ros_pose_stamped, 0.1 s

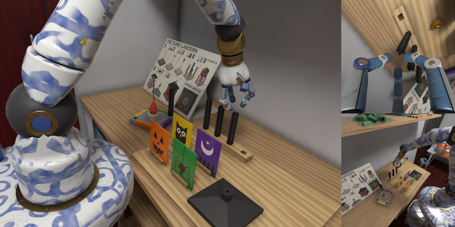R 595 20 185, 33 1 -94, -53 83 -17, 28, tips 0 -22 147, 19 11 147, -19 11 146. Base. Camera 36 -435 496, 50 73 -46, 84 -54 5
pose: {position: {x: 0.5951, y: 0.0198, z: 0.1846}, orientation: {x: -0.286, y: 0.944, z: -0.042, w: 0.161}}
gripper: {position: 0.0277}
thumb: {thumb_x: 0.0000, thumb_y: -0.0216, thumb_z: 0.1468}
index: {index_x: 0.0188, index_y: 0.0109, index_z: 0.1468}
middle: {middle_x: -0.0192, middle_y: 0.0110, middle_z: 0.1463}
base: {forward: 0.0000, left: 0.0000, turn_left: 0.000}

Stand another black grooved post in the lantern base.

pose: {position: {x: 0.5973, y: 0.0117, z: 0.1792}, orientation: {x: -0.285, y: 0.944, z: -0.044, w: 0.163}}
gripper: {position: 0.0281}
thumb: {thumb_x: 0.0000, thumb_y: -0.0222, thumb_z: 0.1467}
index: {index_x: 0.0185, index_y: 0.0109, index_z: 0.1467}
middle: {middle_x: -0.0193, middle_y: 0.0113, middle_z: 0.1464}
base: {forward: 0.0002, left: 0.0000, turn_left: 0.000}
